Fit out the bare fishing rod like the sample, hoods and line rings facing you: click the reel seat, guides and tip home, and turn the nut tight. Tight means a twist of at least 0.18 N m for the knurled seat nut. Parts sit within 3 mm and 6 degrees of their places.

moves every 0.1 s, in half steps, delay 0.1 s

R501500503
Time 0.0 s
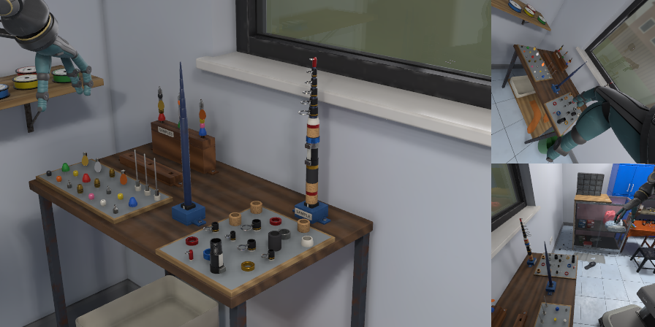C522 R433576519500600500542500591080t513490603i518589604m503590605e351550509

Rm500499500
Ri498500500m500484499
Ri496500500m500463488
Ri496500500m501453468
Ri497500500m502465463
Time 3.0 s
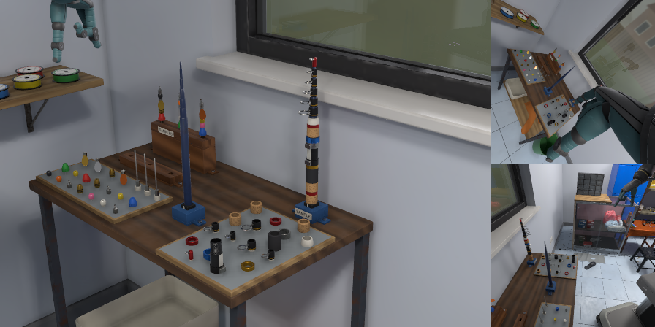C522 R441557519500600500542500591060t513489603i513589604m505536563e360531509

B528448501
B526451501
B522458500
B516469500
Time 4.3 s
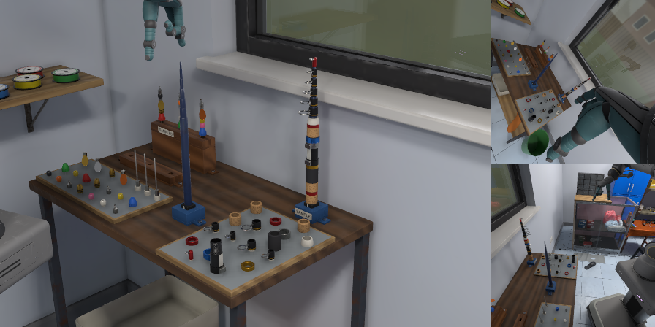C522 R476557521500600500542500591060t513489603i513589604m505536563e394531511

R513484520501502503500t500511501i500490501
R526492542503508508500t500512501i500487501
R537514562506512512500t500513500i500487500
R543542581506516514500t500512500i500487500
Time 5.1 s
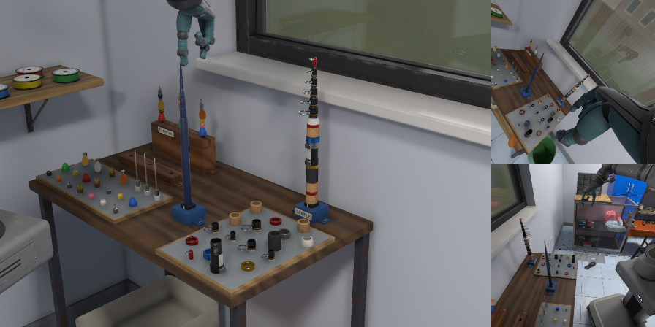C522 R486567540488599507553501585024t513513605i513564605m505536562e402533512

R533598583510516511500t500504499i500496499m500500501
R531600579510516511500t500493501i499508501m500500501
R527602577510514511500i499505501
R526604575510514511500t500497501
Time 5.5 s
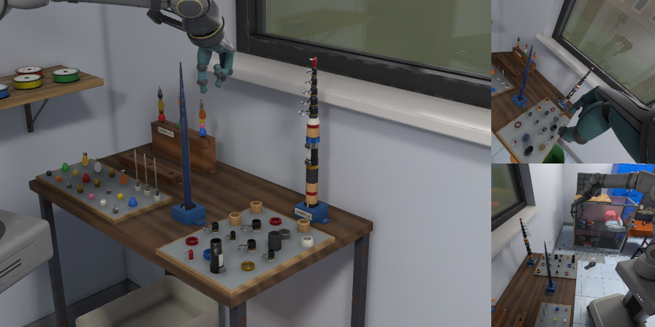C522 R491582553482598513560500580016t513519604i514558604m505537562e408535515

R525606572510512511500
R523606571511512510500
R522608570511512510500
R520610570509510509500
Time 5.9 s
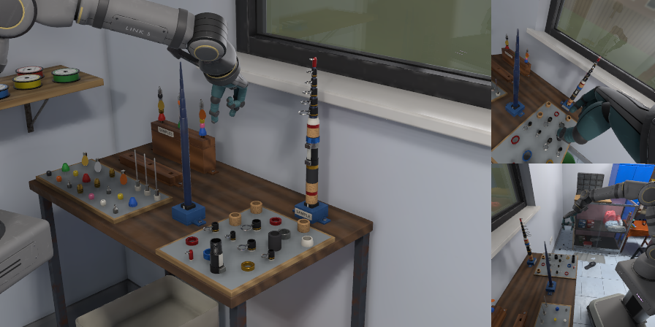C522 R496603568476595521567500574021t513516605i513563606m505537562e417540518

R521610568509508509500
R519610567511508510500
R520612565511506510500
R520612565511506510500
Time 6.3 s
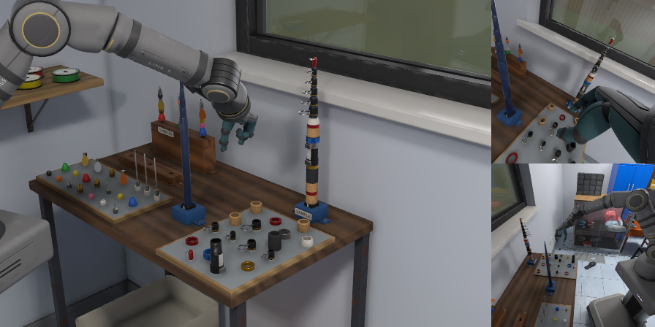C522 R499622580471592528571500571021t513516605i513563606m505537562e427548522

R520612561509504509500
R519608558509502509500
R518602551508500506500
R513586537506500505500
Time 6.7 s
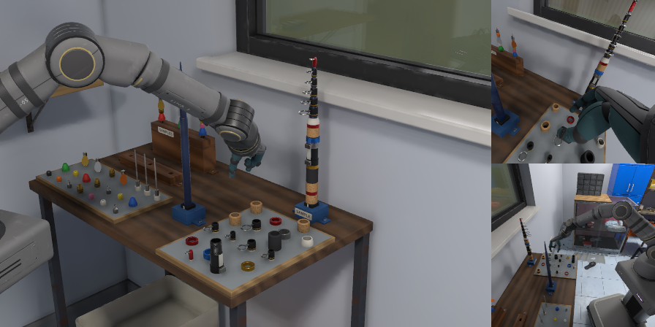C522 R503642590466588534572501570021t513516605i513563606m505537562e438561527

R508566524
R504538511
hold
hold
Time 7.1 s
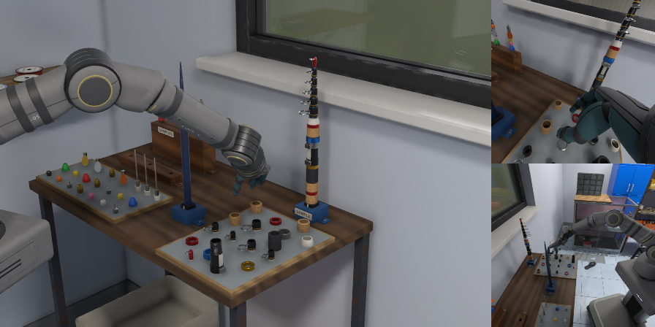C522 R504652594465587535572501570021t513516605i513563606m505537562e443573529

hold
R494512504
R487524509
R471534519501498498500
R460536527
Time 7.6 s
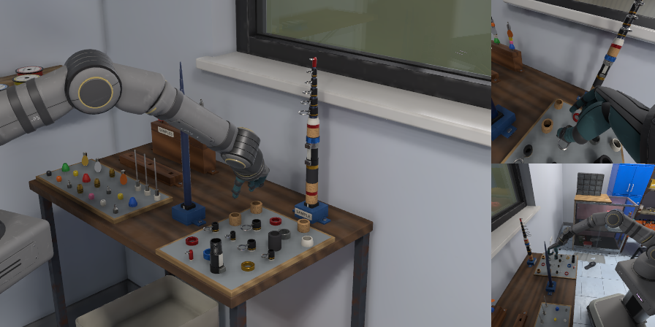C522 R503654595465587535572500570021t513516605i513563606m505537562e443573529

R463538526
R473536518
R488526507
hold
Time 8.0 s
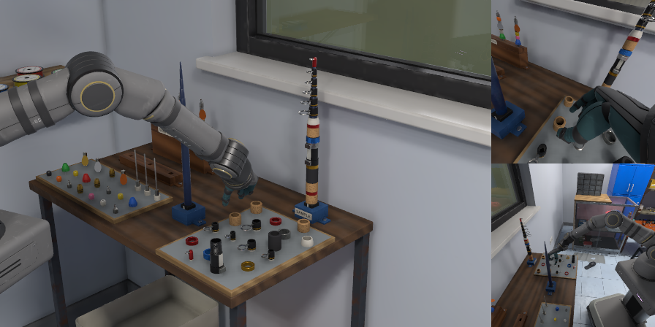C522 R497661599465587536571500570021t513516605i513563606m505537562e443575530

R500504500
hold
hold
R505510518
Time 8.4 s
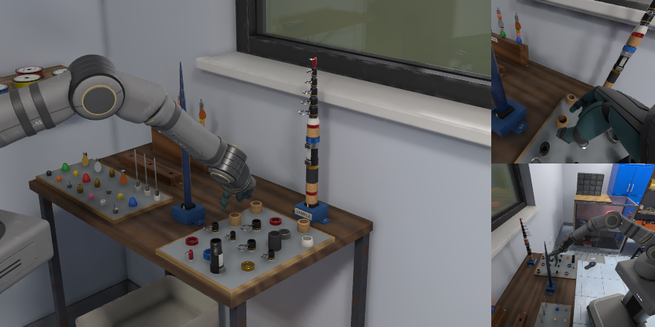C522 R497663599465587536571500570021t513516605i513563606m505537562e444576530

R507520532501500503500
R507536537
R507544528
R504544515
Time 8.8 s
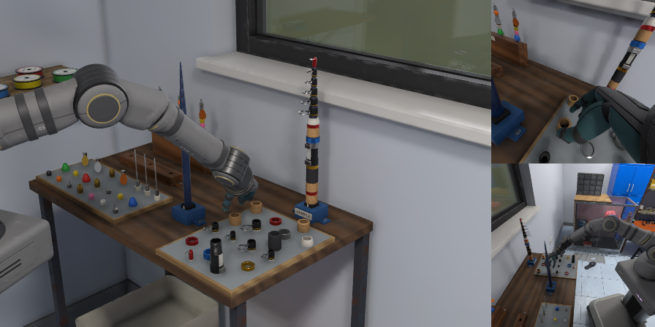C522 R498666603464586536571500570021t513516605i513563606m505537562e444581533

R502538505
R499530502
R500522500
hold
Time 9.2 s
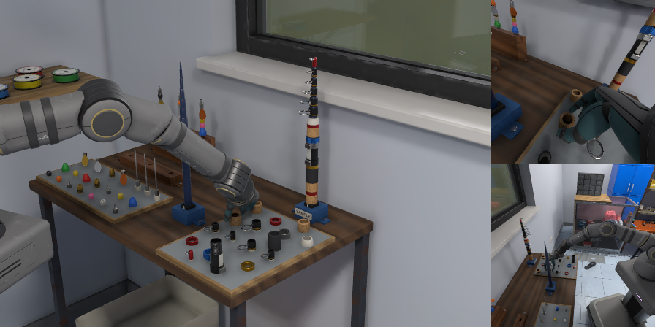C522 R498674605464586536571500570021t513516605i513563606m505537562e445587535

hold
hold
Rt500504500i500496500
Rt500507500i500494500
Ri500494500
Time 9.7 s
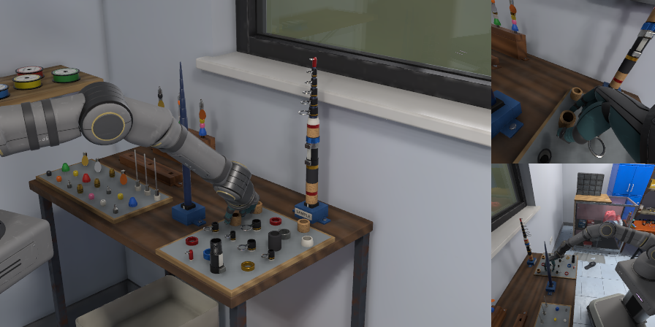C522 R498675605464586536571500570020t513516605i513562606m505537562e445589535

Rt500506500i500494500
Rt500502499i500497499
Rt500507498i501492498m500500499
Rt501512496i502487496m500500497
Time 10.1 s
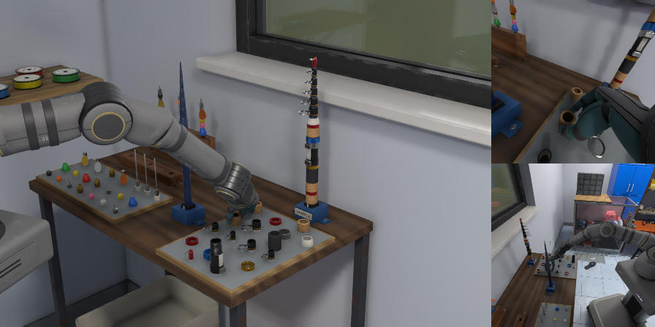C522 R498675605464586536571500570014t513521605i513558606m505537562e445589535

Rt501514496i502486496
Rm500500497
Rm500500497
hold
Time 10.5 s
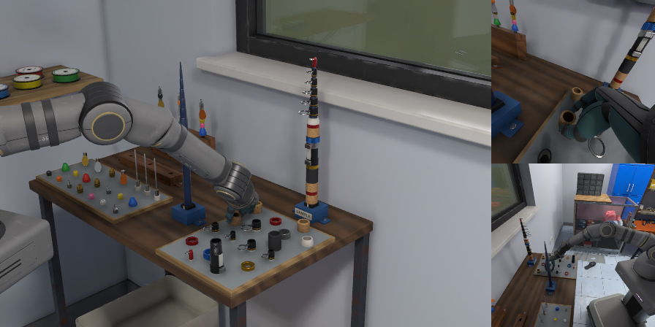C522 R498675605464586536571500570012t513522604i513557605m505537558e445589535

Rm500500497
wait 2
R500486500m500500498
R500470500
R501442498500502500500
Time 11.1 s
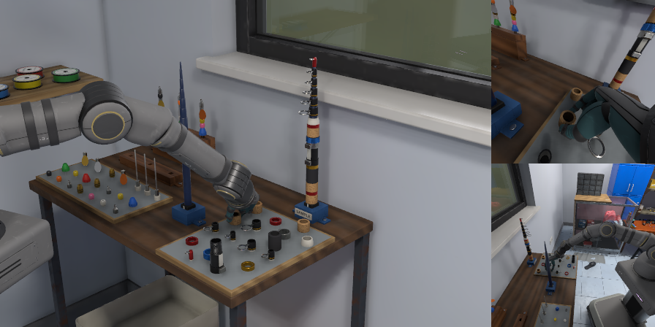C522 R498674605464586536571500570012t513522604i513557605m505537555e445588535

R502416496500506500500m500501498
R504388497500508500500
R503372499500512500500
R499364502500514500500
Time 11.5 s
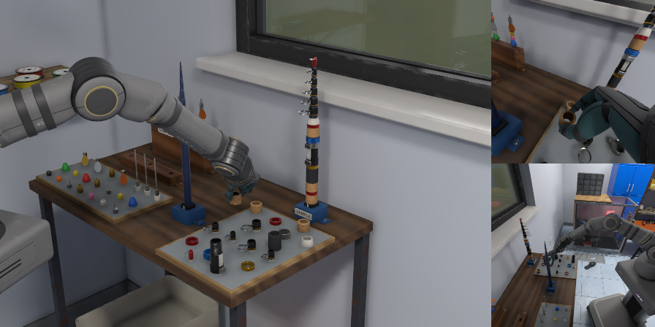C522 R499658605466586537574500568012t513522604i513557605m505538553e443578533

R496360505500516500500
R491360509500518500500
R488360512500518500500
R481362517499520502500
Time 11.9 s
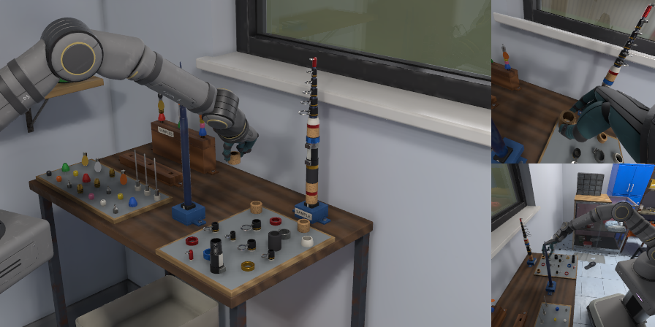C522 R498634606470586541580500560012t513522604i513557605m505538552e435561533

R475364519499520502500
R469366523500522500500
R462368524500522500500
R454370527500524500500
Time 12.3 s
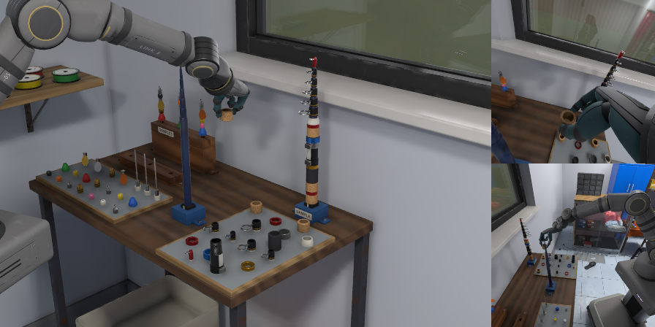C522 R494610609475586544587500549012t513522604i513557605m505538552e423548534

R446374529500524500500
R434380530500524500500
R425390531500524500500
R421414526499522502500
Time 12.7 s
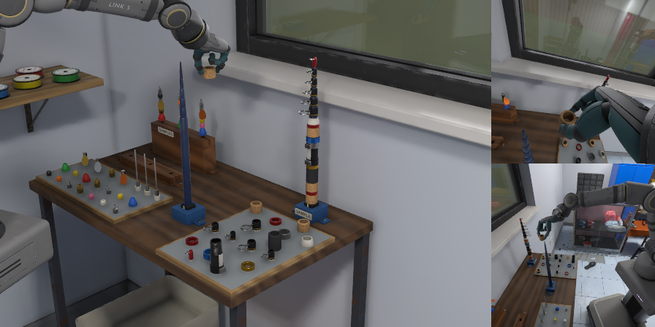C522 R484589615482586547593500536012t513522604i513557605m505538552e409539535

R423440521499518502500
R440474513500512500500
R461500508500508500500
R480512504
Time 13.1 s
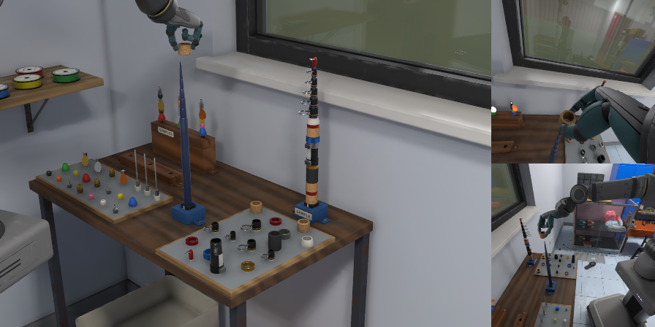C522 R473579618486587548596500527012t513522604i513557605m505538552e398535532

hold
hold
hold
R502512501
R503528499
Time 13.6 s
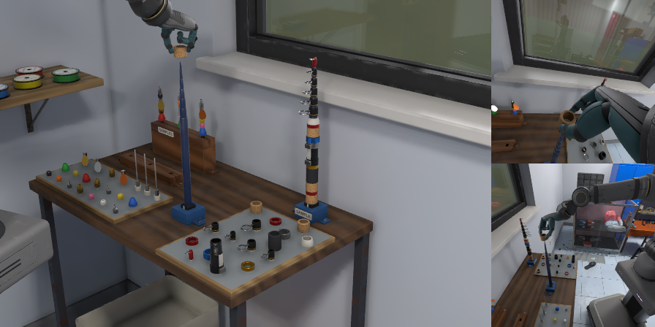C522 R470581618487587549597500525012t513522604i513557605m505538552e396534531

R503554499
R503578499
R502604501
R502622501
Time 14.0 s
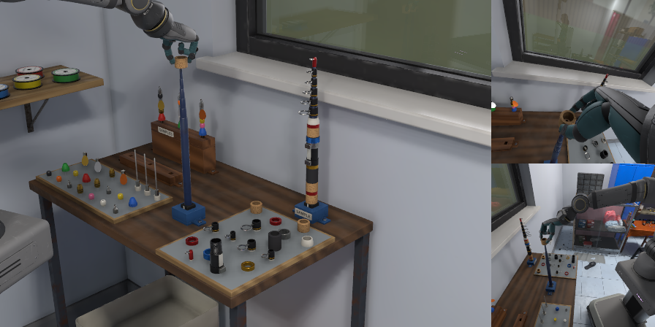C522 R470588618487587548597500526012t513522604i513557605m505538552e397535532

R502632501
R500634500
R501636498
R501636498
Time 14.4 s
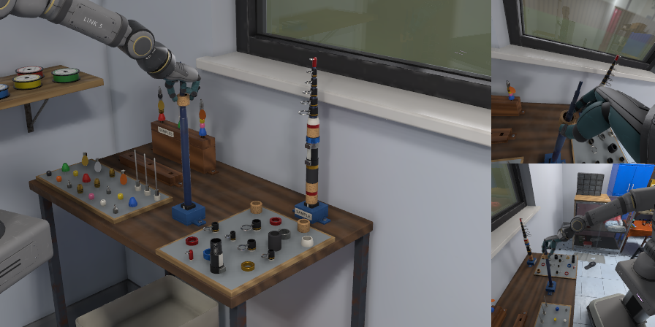C522 R471611619487587548597500526012t513522604i513557605m505538552e402538537

R503636499
R502634501
R500634500
R500632500
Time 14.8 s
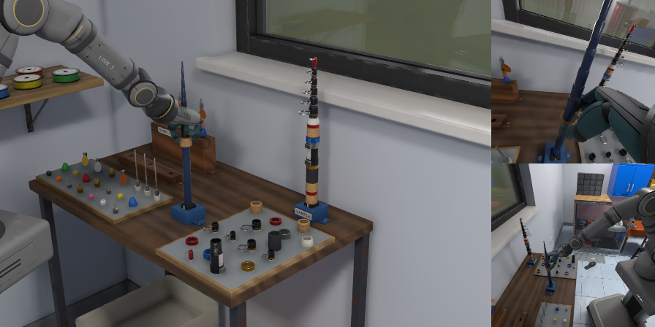C522 R471635618487587548597500526012t513522604i513557605m505538552e414545541

R500626500
R500616500
R500594500
R500572500
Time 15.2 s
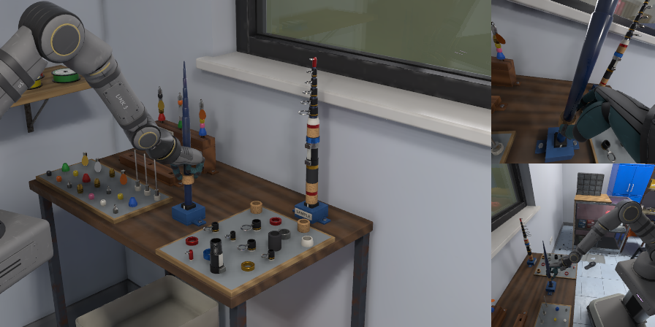C522 R471657619487587548597500526012t513522604i513557605m505538552e426557545

R502548501
R500532500t500510498i501490498
R500518500t500503499i500497499
Rt500499500i500501500
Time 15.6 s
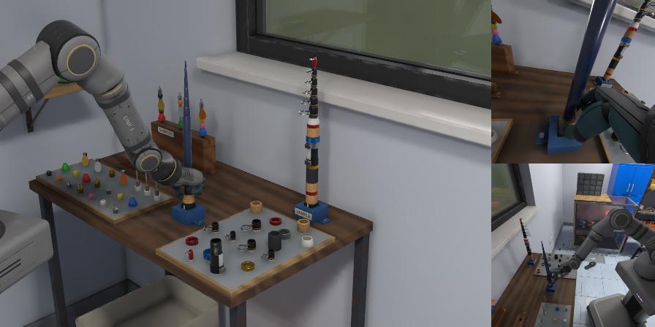C522 R471668618487587548597500526013t513522604i513557605m505538552e430565547

Ri500502500
Rt500499500i500502500
Rt500498500i500503500
Rt500496500i500504500
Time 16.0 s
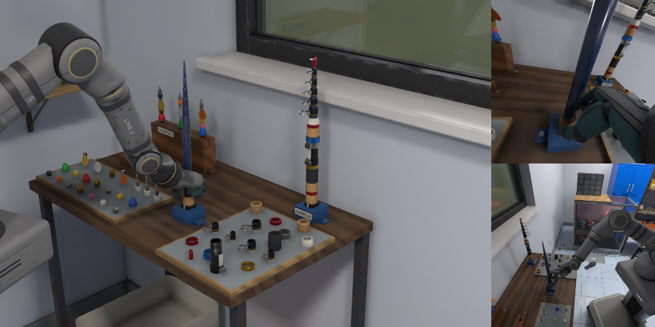C522 R471669618487586549597500526016t513520604i513559605m505538552e431565547

Rt500497500
hold
Rm500499504
Rt500499500m500500505
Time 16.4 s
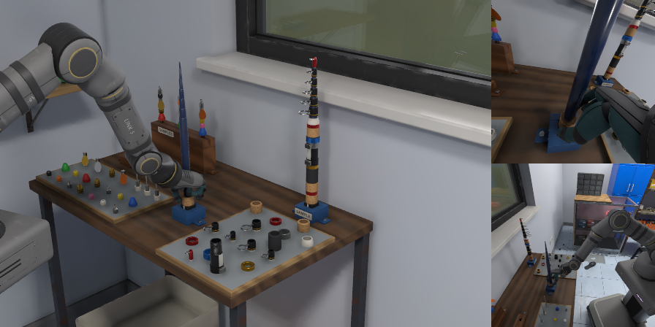C522 R471669618487586549597500526020t513517604i513562605m505538552e431565547

Rm500500505
Rm500500505
Rm500500504
Rm500499504
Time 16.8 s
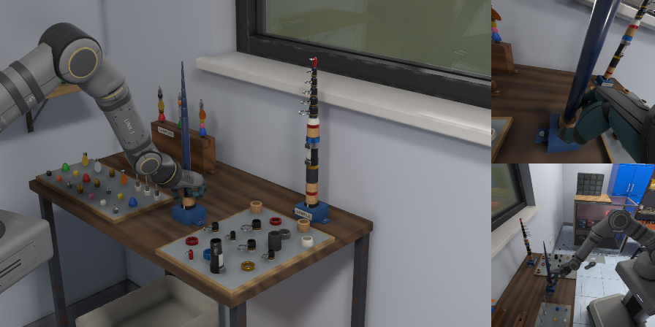C522 R471669618487587548597500526021t513516604i513563605m505537558e431565547

hold
hold
hold
hold
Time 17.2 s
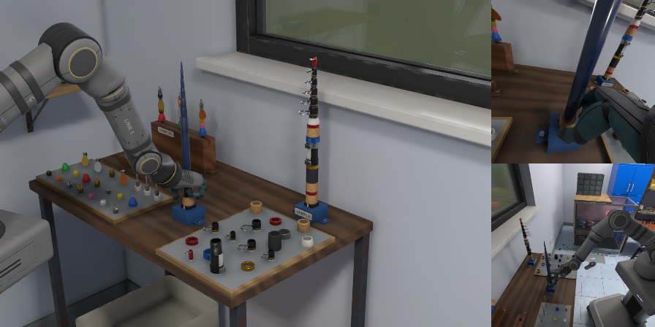C522 R471669618487587548597500526021t513516604i513563605m505536562e431565547

hold
hold
hold
hold
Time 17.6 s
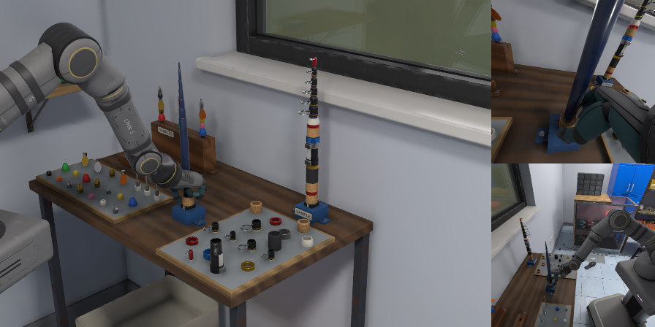C522 R471669618487587548597500526021t513516604i513563605m505536562e431565547

hold
hold
R505496485
R510494465
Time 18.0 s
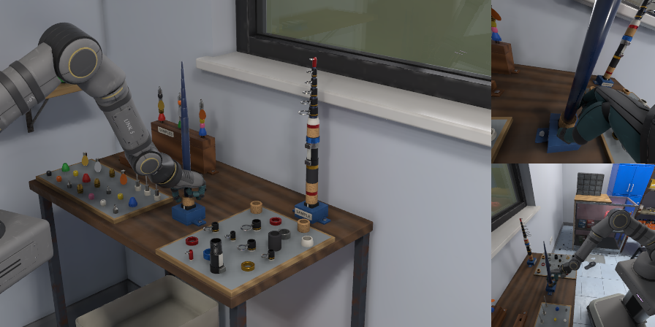C522 R471669618487587548597500526021t513516604i513563605m505536562e431565547

R518486440500502500500
R521478419498504499500
R518470402
R513466391494502499500
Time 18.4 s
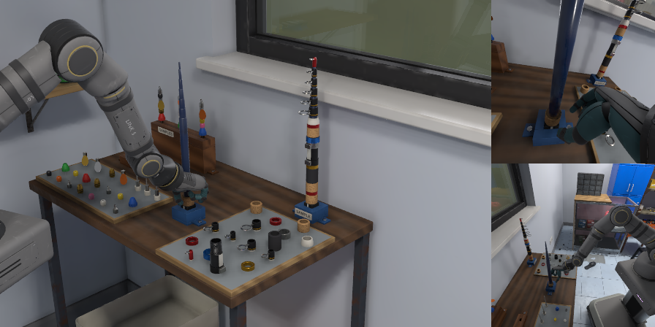C522 R473667610488587548597500525021t513516604i513563605m505536562e433562541

R502468385494498499500
R494474388494498499500
R485488402
R484502423496498500500
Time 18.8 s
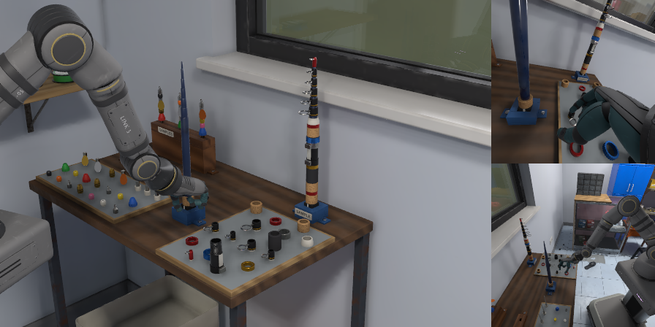C522 R474661590489588546597500524021t513516604i513563605m505536562e432554527

R487520449
R493530472
R497526488
hold
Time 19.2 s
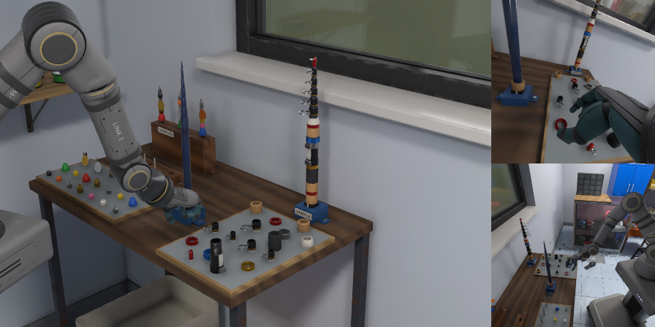C522 R471663579488589544597500525021t513516604i513563605m505536562e433553521

hold
hold
R511510514
R521522526
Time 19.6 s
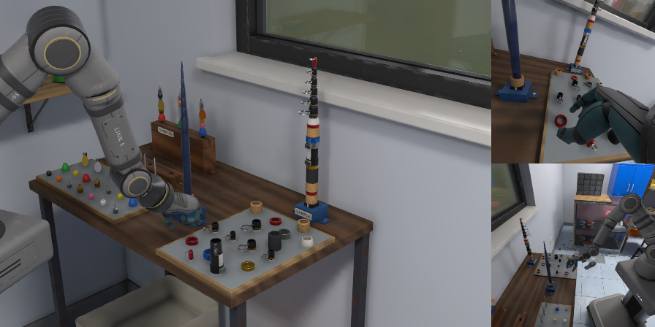C522 R471665579488589544597500525021t513516604i513563605m505536562e434554521

R524536529
R519544520
R510544511
R505538504
